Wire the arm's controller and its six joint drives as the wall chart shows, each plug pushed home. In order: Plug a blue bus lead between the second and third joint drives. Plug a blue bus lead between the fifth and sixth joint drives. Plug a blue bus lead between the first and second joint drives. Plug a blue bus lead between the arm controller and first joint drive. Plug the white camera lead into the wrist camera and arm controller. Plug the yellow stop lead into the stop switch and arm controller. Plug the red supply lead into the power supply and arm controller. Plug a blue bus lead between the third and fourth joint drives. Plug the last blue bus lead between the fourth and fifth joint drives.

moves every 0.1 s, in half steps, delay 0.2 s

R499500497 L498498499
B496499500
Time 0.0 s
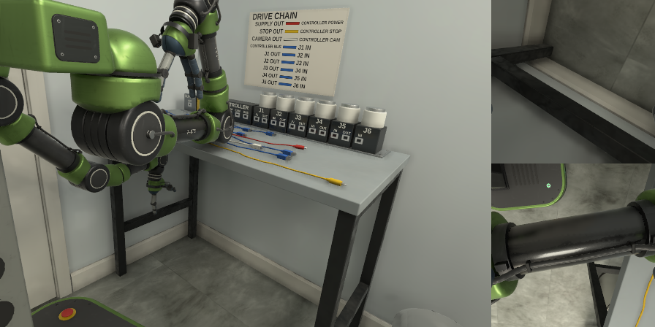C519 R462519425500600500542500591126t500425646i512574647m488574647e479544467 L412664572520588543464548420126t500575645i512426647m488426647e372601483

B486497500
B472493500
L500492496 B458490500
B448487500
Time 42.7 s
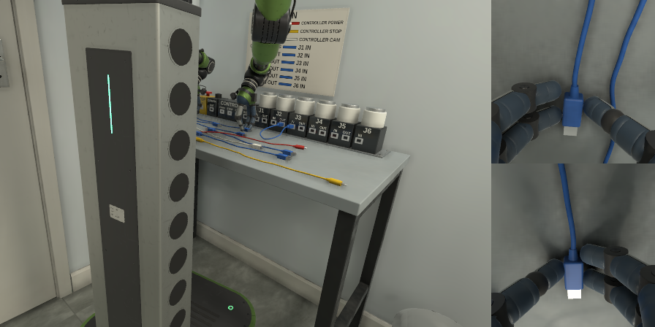C519 R504557535504600497562500578012t500485647i512514647m488514648e514471470 L439557585496600504438500421015t500516645i512483646m488485647e430470520

Rt500515493i500491496m500488495 Lt500501500i500504501
Rt500518492i500488495m500486494 Li500504500
Rt500516493m500486494 Li500505500
Lt500495498i500502499m500504498
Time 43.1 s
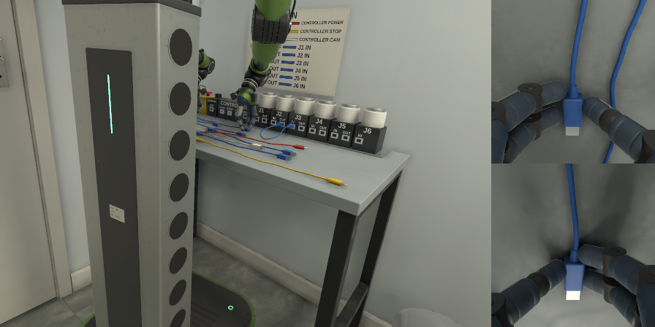C519 R504557535504600497562500578009t500487645i512512646m488513647e514471470 L439557586496600504438500421013t500517646i512487647m488485647e430470520

Lt500489496i500505498m500508497
Lt500483493i500509496m500512495
Li500510495m500513495
R499488497 L500488496505500498500i500511496
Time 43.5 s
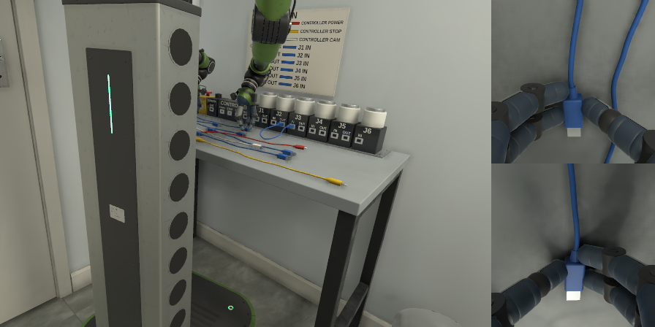C519 R504557535504600497562500578008t500487645i512512646m488513647e514471470 L439557586496600504438500421009t500514645i512488646m488487646e430470520

R496462498 L502464492516500495500
R504442493512496499500 L515442481527504492500i500510496
R519432476528488499500t500511496i500493497m500490496 L531434460533510490500
R543438455543478496500t500512495i500491497m500489496 L553436435533520488500
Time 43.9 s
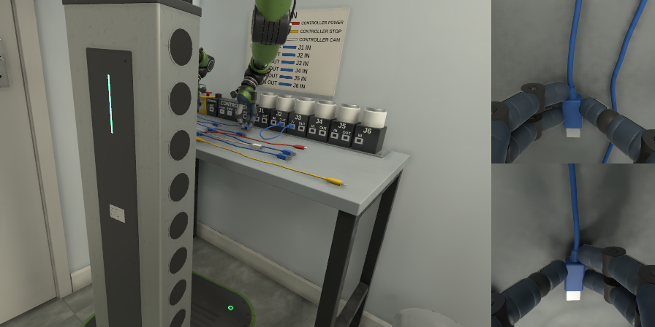C519 R504553536504600498562499579008t500487645i512512646m488513647e514472467 L440553585498599511438507422008t500513644i512489646m488487646e428474512

R565446435548470492500t500514494i500490496m500487495 L574444413528528490500
R582454424545462488500t500516493i500489495m500486494 L591452399524536490500
R589460419536460483500 L601458393516540491500
R592462418527458478500t500515493 L602464391515542490500
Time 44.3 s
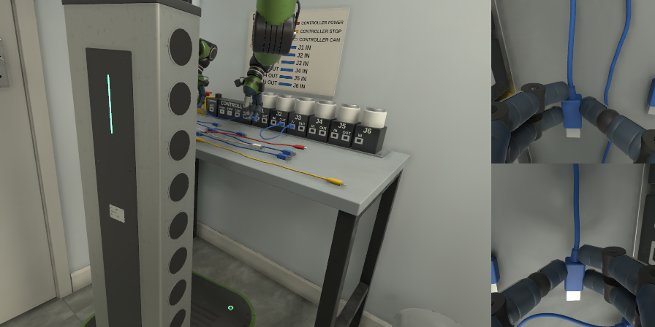C519 R513543528505597524549476584008t500487645i512512646m488514647e515480443 L451543573507596527429524434008t500513644i512489646m488487646e424481491

R592466418519460474500 L602466391510542490500
R592472418510460473500 L603472389507542490500
R593480416501460473500 L604480388504542493500
R595490417494458474500 L606490387501542494500
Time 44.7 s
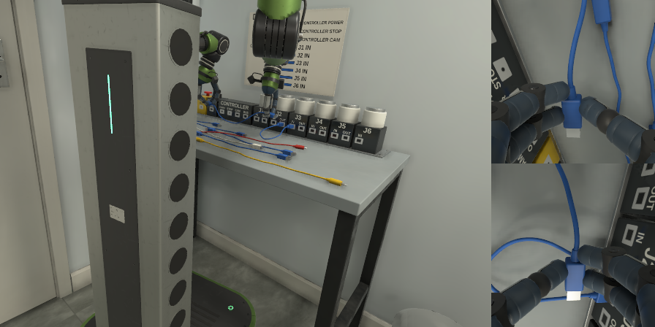C519 R528537515509592539524460588008t500488645i512512646m488514647e515482423 L469537555519593531417532455008t500513644i512489646m488487646e419482478

R596496418485458474500 L605496389498544495500
R595498420478458477500 L605498389497544496500
R595496420472460480500 L605498389497544496500
R595496420466458486500 L605498389497544496500
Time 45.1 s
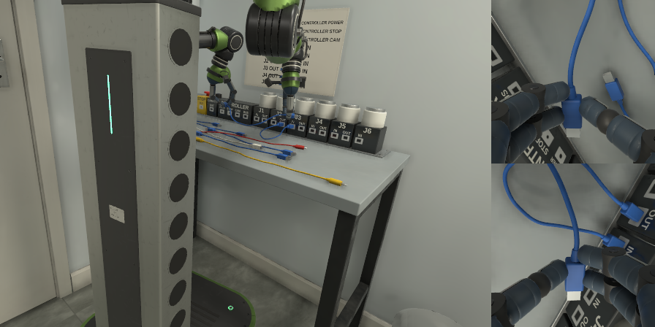C519 R545536501513592536496464593008t500488645i512512646m488514647e512482415 L487536536528592526409534477008t500513644i512489646m488487646e417482476

R597498421460458494500 L606498387497542496500
R596498422454458500500 L605498389496542498500
R593498425452458508500 L602498394498540499500
R592496427457458513500 L599498396497540501500
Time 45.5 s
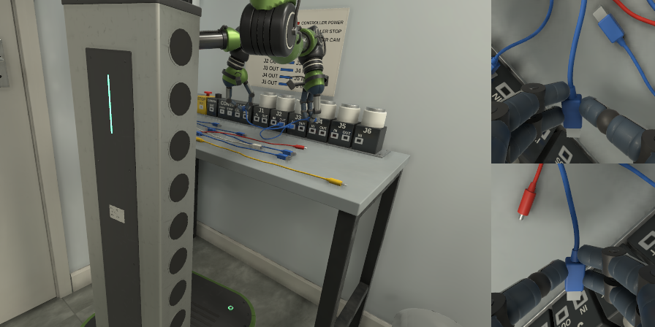C519 R561536488510598519471484594008t500488644i512512646m488514647e511482417 L505536518535592518406535500008t500513644i512489646m488487646e422482477

R591494424469458511500 L600494395499540502500
R593490420481456506500 L603490392499542502500
R593486416492454502500 L604486390500542504500
R588486420496456500500 L597484396500540504500
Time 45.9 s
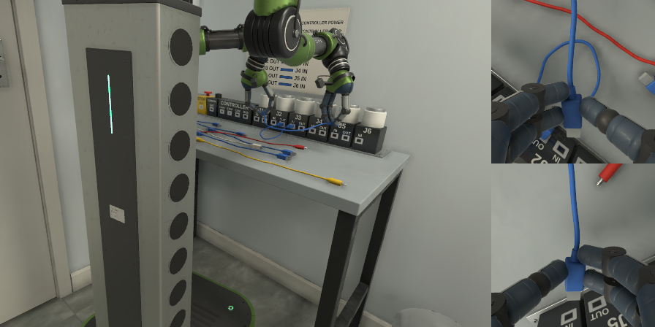C519 R576535475500600501449499586008t500488644i512512646m488514647e513482422 L522535500537593509408534522008t500513644i512489646m488487646e433481478

R572488434498464499500 L580486414500532504500
R551490455499476497500 L556490439500524504500
R527494476499486497500 L529494468
R510496490t500514494i500490496m500487495
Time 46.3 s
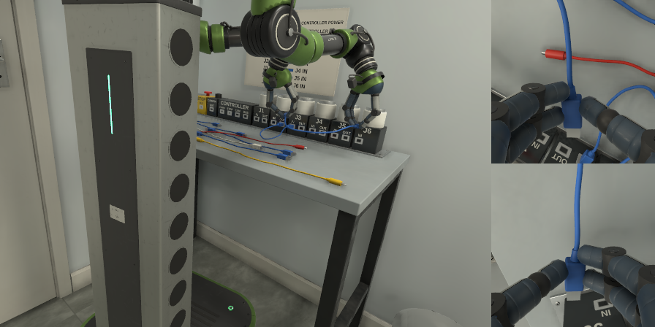C519 R589533464499600500432499573008t500488644i512512646m488514647e511482422 L537533485535594502414531540008t500513644i512489646m488487646e447477476

Rt500510496i500493497m500489496
R498498499499500497500
L498498499
Ri500492497
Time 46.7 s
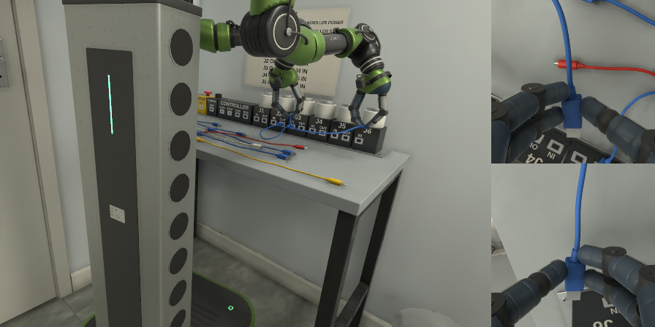C519 R591533463500600500430500571009t500488645i512513646m488514647e511482422 L539533483534594501414530542008t500513644i512489646m488487646e448477475

hold
L498498499 B505499493
B514498479
B525496461
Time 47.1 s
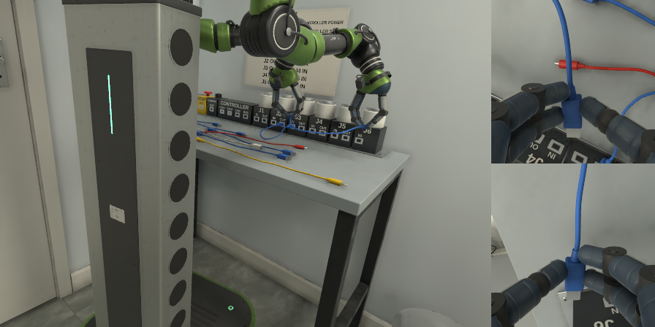C519 R592533462501600500430501572009t500488645i512513646m488514647e511482422 L539533483534594501415531542008t500513644i512489646m488487646e449477476

B534494447
B541492437
B544492432
B543492433
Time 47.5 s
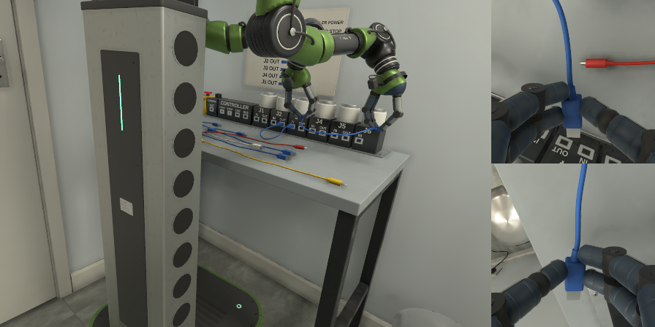C519 R602532453501600500441501581009t500488645i512513646m488514647e518482424 L554533481534594496422531554008t500513644i512489646m488487646e464477487

B538493439
B531494450
B522496465
B511498483
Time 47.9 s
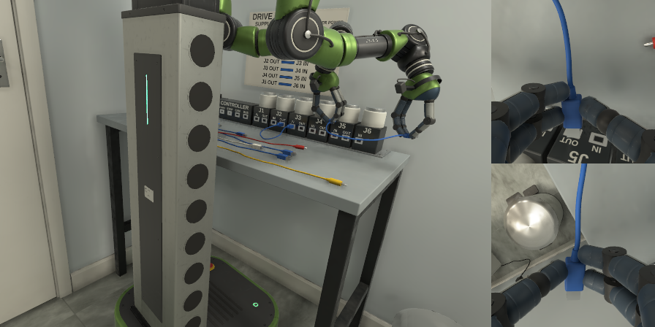C519 R616533440500600499456501590009t500488645i512513646m488514647e526482426 L573533476532594490432530567008t500513644i512489646m488487646e484477498

hold
hold
hold
hold
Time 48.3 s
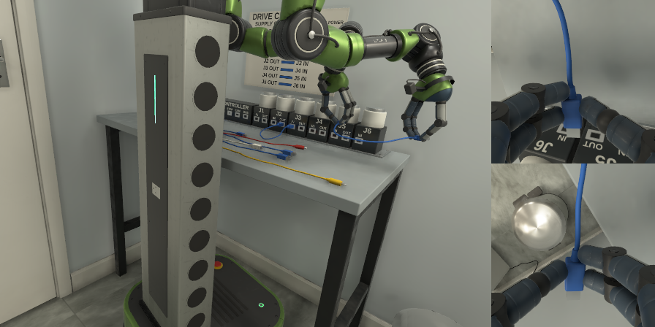C519 R617533437500600499459501591009t500488645i512513646m488514647e527482426 L575533474532594489435531569008t500513644i512489646m488487646e487477499

hold
R502500501
hold
hold
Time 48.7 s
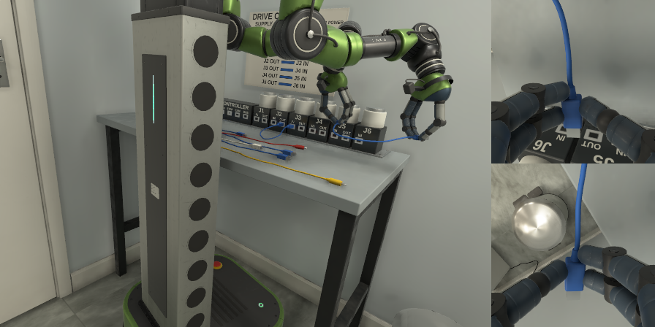C519 R617533437500600499459501591009t500488645i512513646m488514647e527482427 L575533475532594489434530569008t500513644i512489646m488487646e488477499

hold
hold
hold
hold
